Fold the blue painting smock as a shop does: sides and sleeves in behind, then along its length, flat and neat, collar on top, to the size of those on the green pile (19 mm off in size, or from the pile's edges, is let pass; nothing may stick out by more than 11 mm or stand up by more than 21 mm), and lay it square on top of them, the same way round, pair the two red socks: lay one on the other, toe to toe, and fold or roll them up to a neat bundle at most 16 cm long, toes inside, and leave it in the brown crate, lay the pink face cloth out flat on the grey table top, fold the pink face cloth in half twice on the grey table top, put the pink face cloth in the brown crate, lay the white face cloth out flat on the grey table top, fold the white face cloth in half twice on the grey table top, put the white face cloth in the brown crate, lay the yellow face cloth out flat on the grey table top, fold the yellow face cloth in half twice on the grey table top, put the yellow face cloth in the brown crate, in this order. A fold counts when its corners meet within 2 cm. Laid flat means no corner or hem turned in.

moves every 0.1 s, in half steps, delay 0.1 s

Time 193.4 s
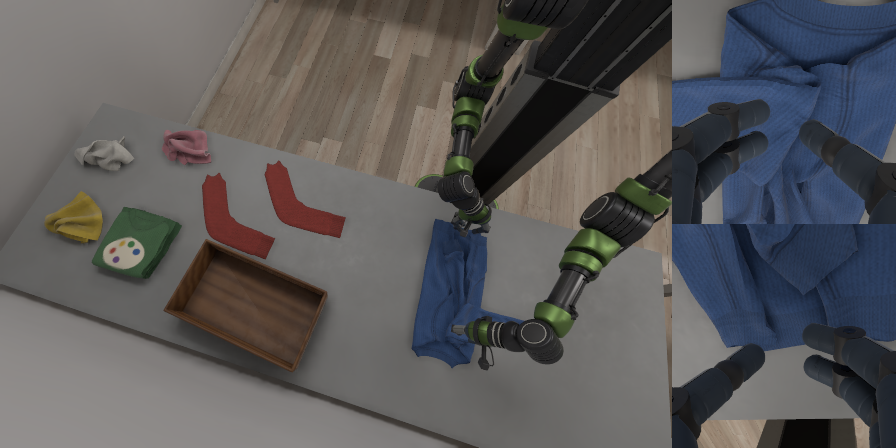C570 R607744332521598492414522547024t500479646i512520646m488520647e607689427 L596739249499600498404500528019t500519645i512482647m488483646e666673314

R407466474502510514500 L580488498496498501500
R407466474501510516500 L580488498
R407466476501508516500 L580488498496498501500
R407466476501508516500 L580488498496498499500
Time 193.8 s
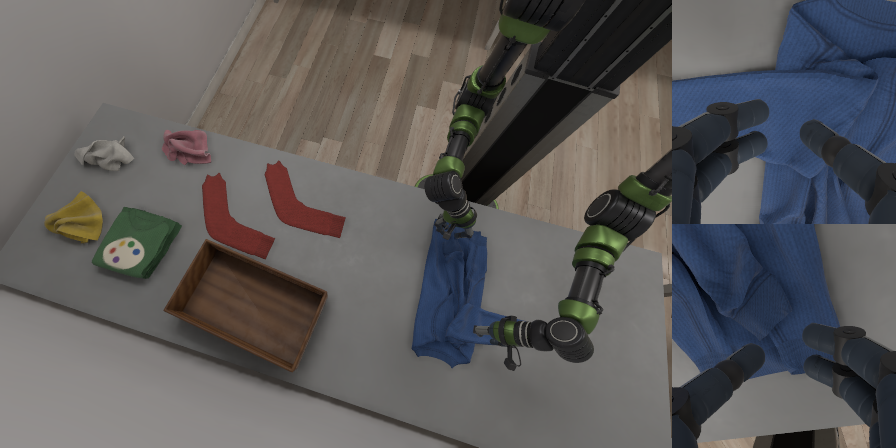C570 R590738326512599491416515552024t500479646i512520646m488520647e607691418 L610737249498600496404499527020t500519645i512482647m488482646e675680319

R407466474502510514500 L579488499496498499500
R407468474502510514500 L580486498496498501500
R408468478500512514500 L578490497496498501500
R408474494500514514500 L571500498498498500500
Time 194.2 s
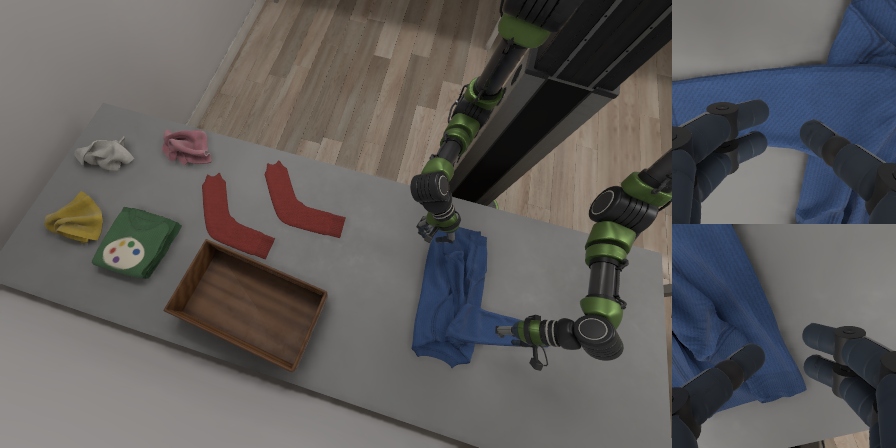C570 R573732321503600492418507557024t500479646i512520646m488520647e603693408 L624735248498600493403499525020t500519645i512482647m488482646e683684324

R409478513498520512500 L565510501502500498500
R410484525496522511500 L562518503504500499500
R409484531496524511500 L560520502505500497500
R409486531496524511500 L560522502505500497500
